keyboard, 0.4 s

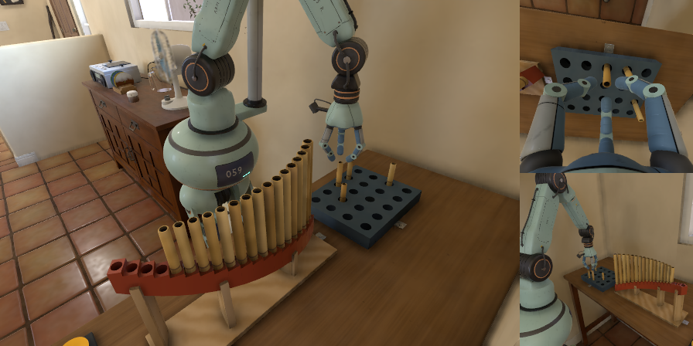R 193 386 697, -1 100 0, 95 1 32, 32, tips 0 -24 146, 21 12 146, -21 12 147. Base. Camera 520, -3 52 85, 100 7 0

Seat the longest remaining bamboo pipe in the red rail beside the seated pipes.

> d1 f23
